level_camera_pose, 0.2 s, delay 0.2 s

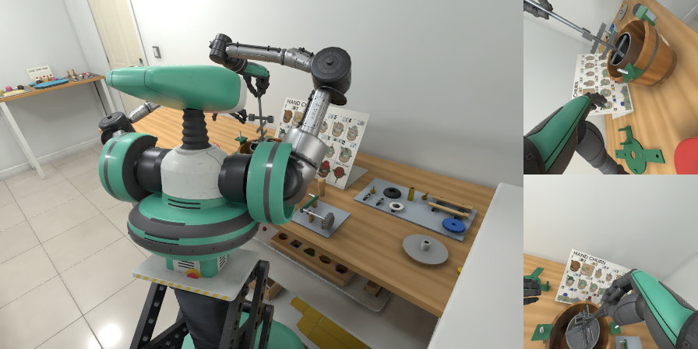R -38 281 1010, 3 96 28, 87 -16 47, 0, tips 15 41 123, 25 55 126, 6 48 123, -10 43 56, -22 42 51. L -182 445 1208, 17 89 42, -92 0 38, 96, tips 15 26 115, 21 -119 116, 4 -120 117, -13 -120 113, -27 -114 95. Base. Camera 669, -5 52 86, 100 9 0
R490570503503596528587484547000t500500500i500500500m500500500r500500500l500500500 L454611552517589542408500538096t500500500i500500500m500500500r500500500l500500500 B500500500

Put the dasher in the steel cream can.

R491571500503596528587484547000t502507498i497494498m500499499 Lt500501499l499498498
